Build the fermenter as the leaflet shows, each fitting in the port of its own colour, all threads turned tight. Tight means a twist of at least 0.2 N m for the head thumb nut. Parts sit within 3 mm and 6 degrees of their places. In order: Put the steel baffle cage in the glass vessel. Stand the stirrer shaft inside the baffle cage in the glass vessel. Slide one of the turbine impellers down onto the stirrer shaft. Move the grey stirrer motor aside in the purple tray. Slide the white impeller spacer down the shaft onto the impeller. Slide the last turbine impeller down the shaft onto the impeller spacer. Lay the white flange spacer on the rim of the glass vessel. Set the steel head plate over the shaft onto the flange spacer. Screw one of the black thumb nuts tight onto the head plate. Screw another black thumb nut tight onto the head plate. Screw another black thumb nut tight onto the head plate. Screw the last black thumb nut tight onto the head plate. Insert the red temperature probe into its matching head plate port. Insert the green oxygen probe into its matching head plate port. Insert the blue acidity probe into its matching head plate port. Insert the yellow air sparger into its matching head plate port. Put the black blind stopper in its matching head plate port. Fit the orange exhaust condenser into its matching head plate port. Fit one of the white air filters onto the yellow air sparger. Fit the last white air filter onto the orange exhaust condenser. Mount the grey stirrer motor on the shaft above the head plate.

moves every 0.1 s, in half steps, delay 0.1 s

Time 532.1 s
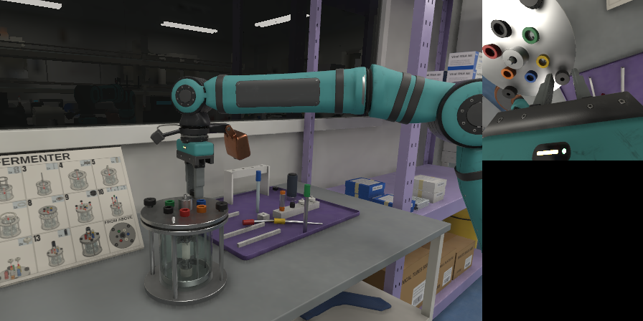C511 R475558439500600499438501578034

R502496500500356502500
R502498500500356500500
R502498500500358500500
R504498500500358502500
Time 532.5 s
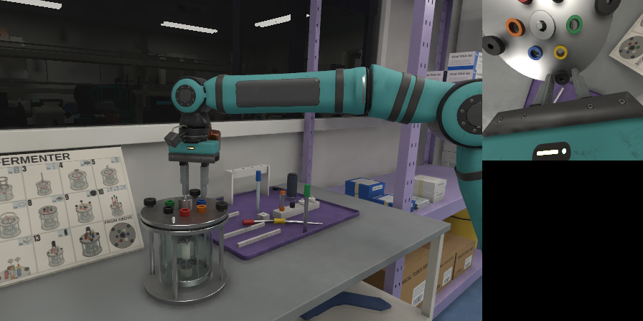C511 R475558439500600500400500509034

R504496498500358502500
R504496500500358502500
R502496500500358502500
R502496500500358502500
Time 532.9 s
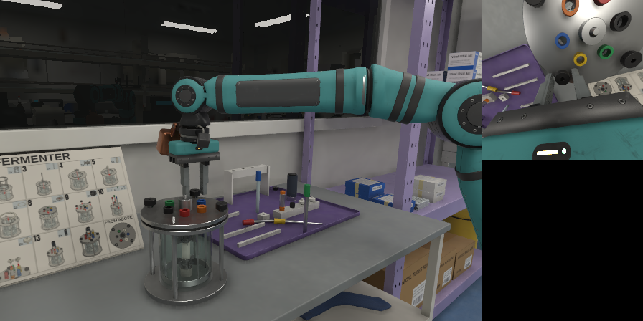C511 R475558439500600500424500435034

R502496500500358500500
R504496500500358500500
R504498500500358500500
R504498500500358500500
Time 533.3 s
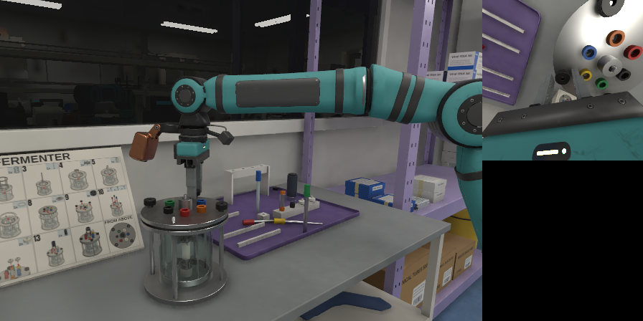C511 R475558439500600500495500400034

R504496500500358502500
R502496500500358500500
R502496500500358500500
R502498500500358500500
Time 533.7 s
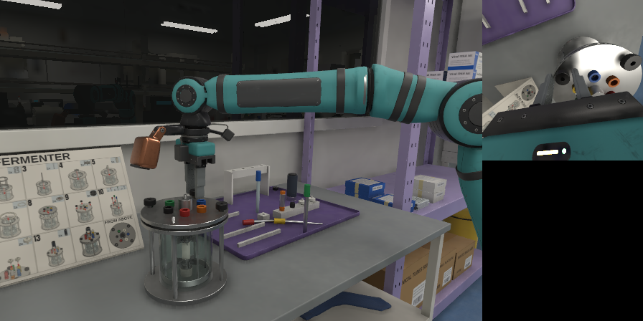C511 R475558439500600501568501427034

R502498500500356500500
R504496500500356500500
R502496500500358498500
R502496500500358498500
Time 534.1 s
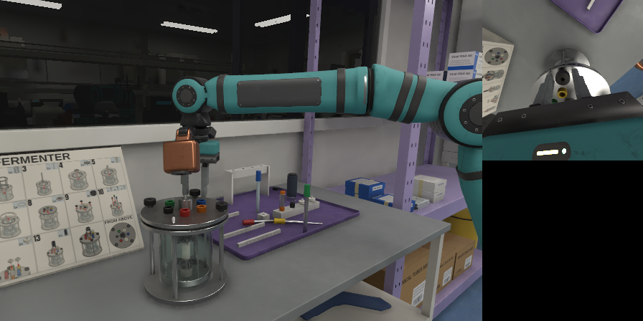C511 R475558439499600500600501499034

R502498500500358498500
R502498500500358500500
R504496500500374500500
R504496500500410500500
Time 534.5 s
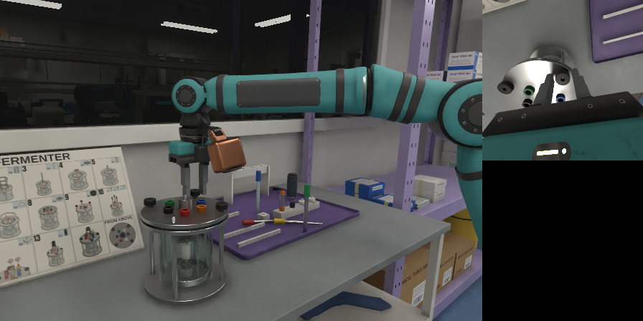C511 R475558439500600500570500571034

R504496500500450500466
R502498500500486500500
R502498500502526500500
R502498500500574500500
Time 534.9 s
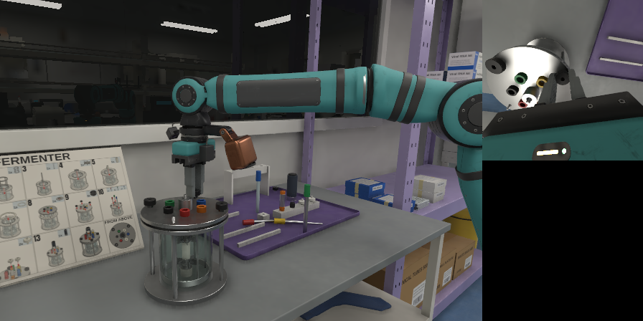C511 R475558439500600500547501588023

R502498500500614500500
R502498500500636500500
R502498500500644500500
R502498500500646500500
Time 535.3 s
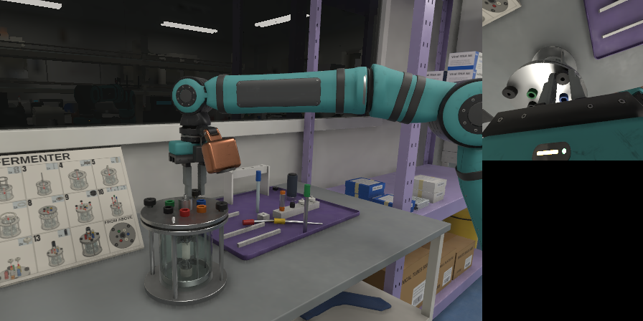C511 R475558439500600500589500545023

R502498500500646500500
R502498500500646500500
R502498500500648500500
R502498500500648500500
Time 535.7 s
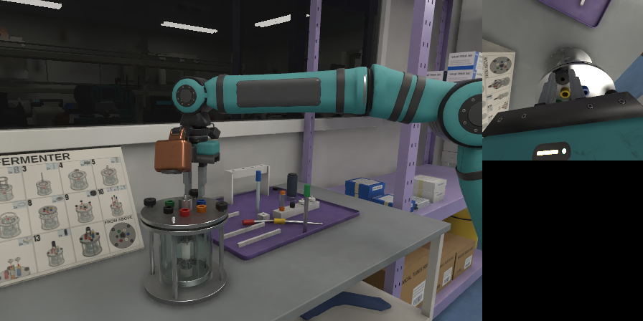C511 R475558439500600500594500465023

R502498500500648500500
R502498500500648500500
R502498500500646500500
R502498500500646500500
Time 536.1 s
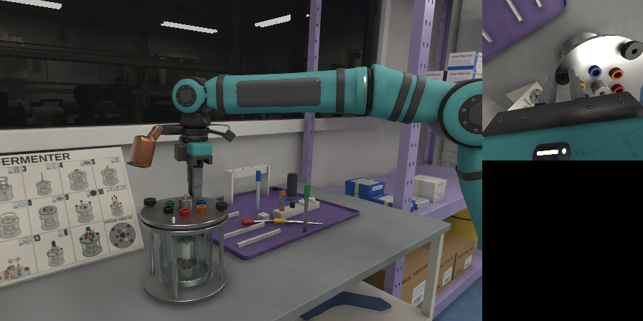C511 R475558439500600500537500407023

R502498500500646500500
R502498500500648500500
R502498500500648500500
R502498500500648500500
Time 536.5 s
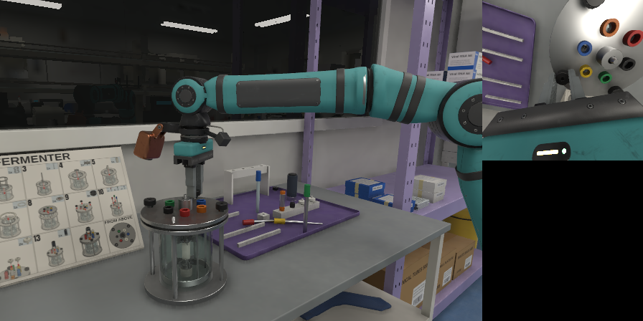C511 R475558439500600500456500410023

R502498500500648500500
R502498500500648502500
R502498500500648502500
R502498500500646502500
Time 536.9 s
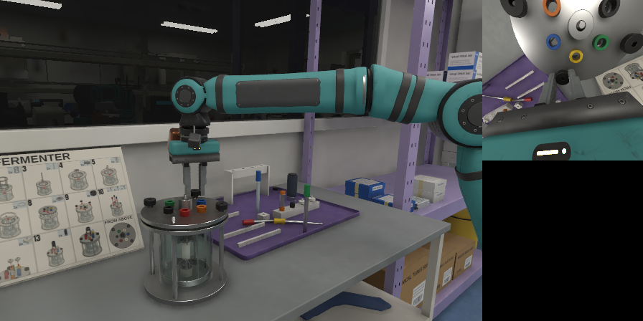C511 R475558439500600500404500472023

R502498500500646502500
R502498500500646502500
R502498500500648502500
R502498500500648502500
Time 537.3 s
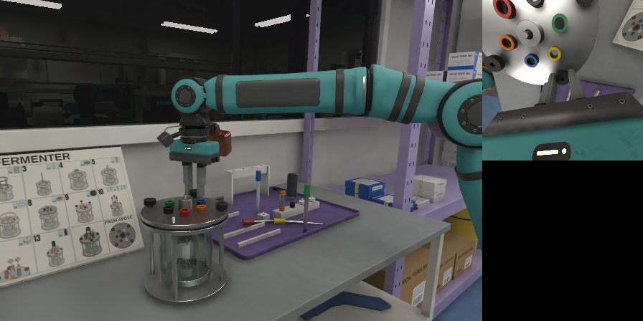C511 R475558439500600500415500552023

R502498500500648502500
R502498500500648502500
R502498500500626502500
R502498500500582502500
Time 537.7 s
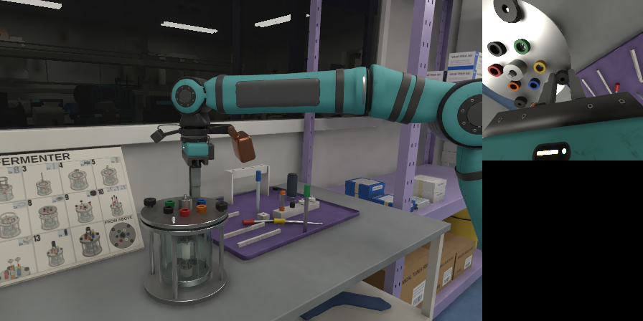C511 R475558439500600500481500598023

R502498500500540502500
hold
hold
hold
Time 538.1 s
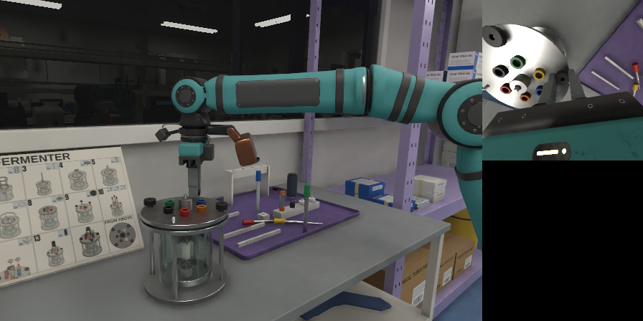C511 R475558439500600500507500600023

R502498500500492502511
R502498500500478502500
R502498500502440502500
R504496500502402500500
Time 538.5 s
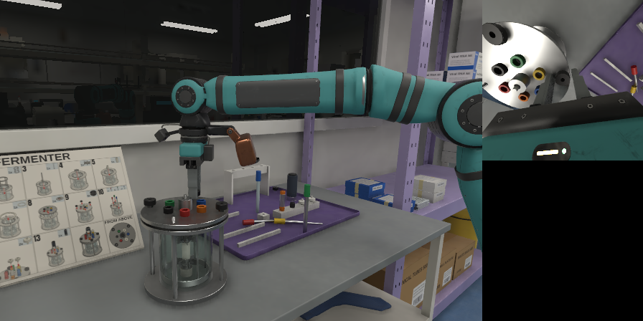C511 R475559439500600499500501600034

R504496500502372500500
R502496500500358500500
R502496500500354500500
R502496500500352500500
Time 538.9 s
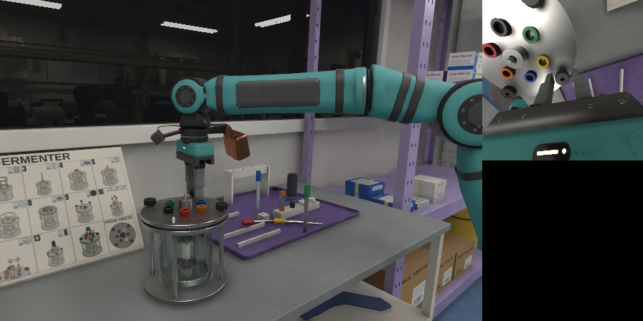C511 R475559439500600500436500577034

R504496500500352502500
R504496500500352502500
R504496500500352502500
R502498500500352502500
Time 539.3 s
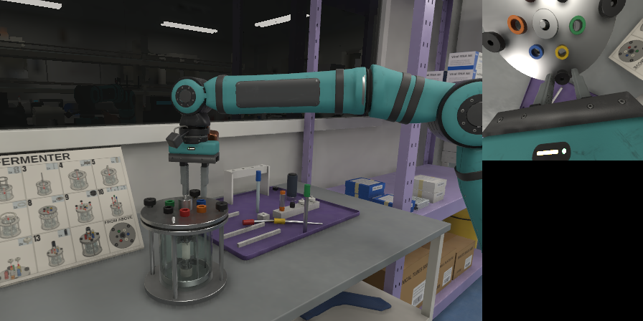C511 R475558439500600500400500504034

R502498500500352502500
R502498500500352502500
R504496500500352502500
R504496500500354500500
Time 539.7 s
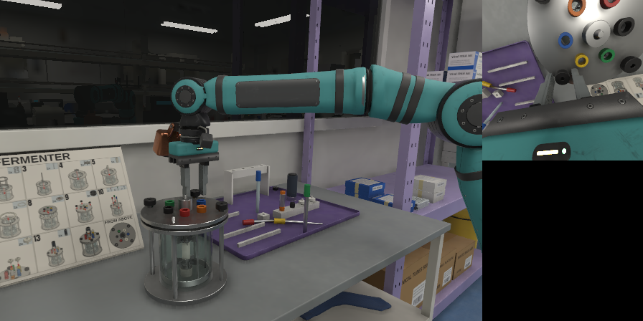C511 R475559439500600500430500428034

R504496500500354500500
R502496500500352500500
R502496500500352502500
R502496500500352502500
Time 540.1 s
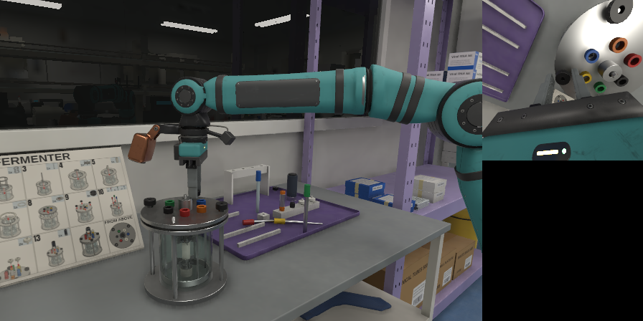C511 R475559439500600500506500400034

R504498500500352500500
R502498500500352500500
R502498500500352500500
R502496500500354500500
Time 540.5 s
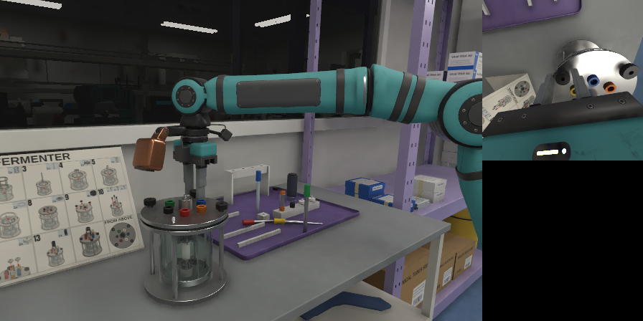C511 R475559439500600500578500438034

R504496500500354500500
R504496500500352500500
R502498500500352498500
R502496500500358498500
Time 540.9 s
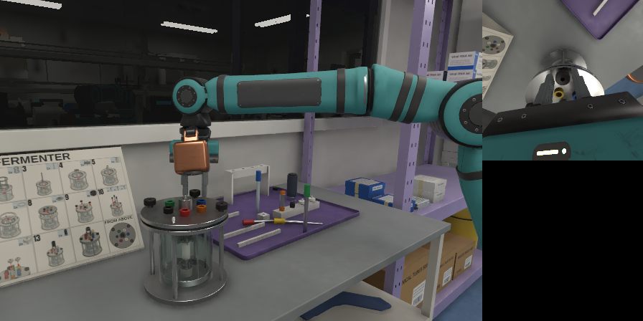C511 R475559439499600500599501516034

R502498500500392498500
R502496500500430500466
R504496500500472500500
R504496500500508500500
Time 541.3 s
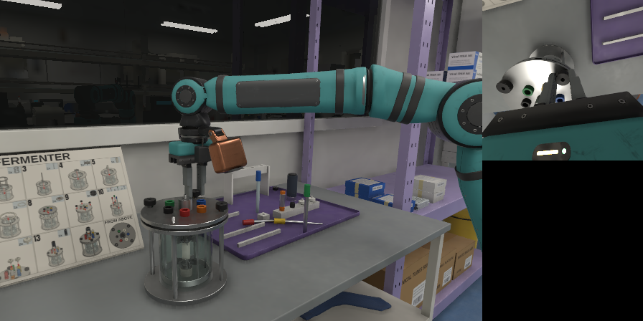C511 R475559439500600500574500568023

R504496500500554500500
R504496500500596500500
R504496500500626500500
R502496498500638500500
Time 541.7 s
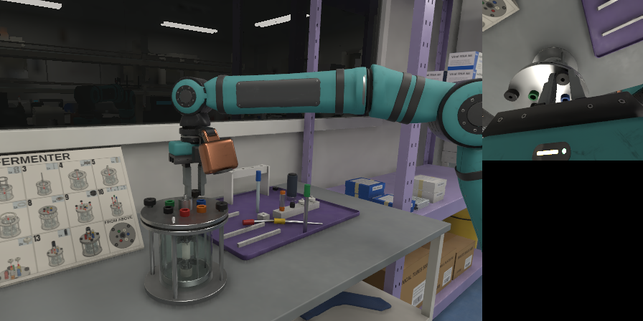C511 R475559439500600500591500541023

R502496498500640500500
R502496498500642500500
R502496500500642500500
R502496500500642500500
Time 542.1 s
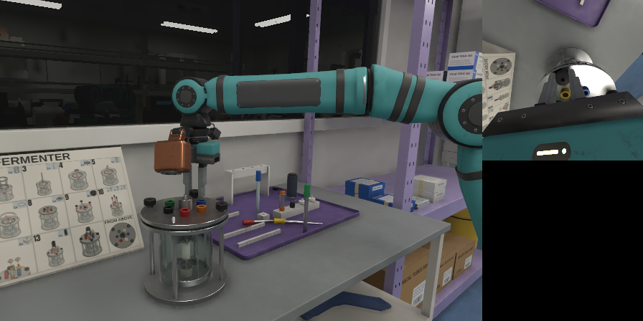C511 R475559439500600500593500464023

R502496500500642500500
R502498500500642500500
R502498500500642500500
R500498500500642500500
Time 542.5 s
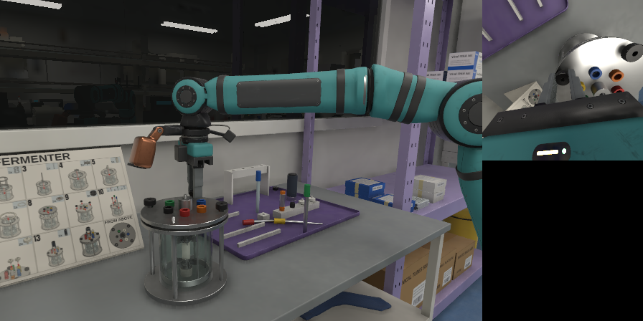C511 R475559439500600500539500408023

R500498500500644500500
R500498500500644500500
R500498500500644502500
R500498500500642502500
